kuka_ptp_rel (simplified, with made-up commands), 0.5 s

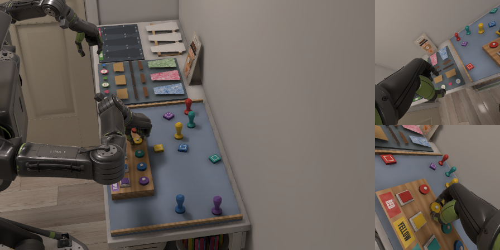R joints 88 16 -96 105 -127 67 -113, 457 72 854, -1 1 -100, 86 51 0, 15, tips 15 25 124, 15 66 126, 7 45 63, -10 42 56, -22 42 51. L joints 76 103 -45 134 90 -82 41, 323 384 1029, 0 -1 -100, -99 -13 0, 26, tips 15 -18 125, 15 -76 126, 6 -43 74, -10 -40 66, -22 -39 59. Torso joints 333. Base. Camera 368 -1354 2046, 14 77 -62, 98 -17 1

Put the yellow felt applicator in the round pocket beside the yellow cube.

R: PTP_REL {A1 0.22, A2 -0.02, A3 0.15, A4 -0.06, A5 0.32, A6 0.09, A7 -0.15}
R: GRIP(18.9)
R: SET_thumb({thumb_x -1.7, thumb_y -19.2, thumb_z 4.3})
R: SET_index({index_x -2.6, index_y 18.7, index_z 4.6})
L: GRIP(26.5)
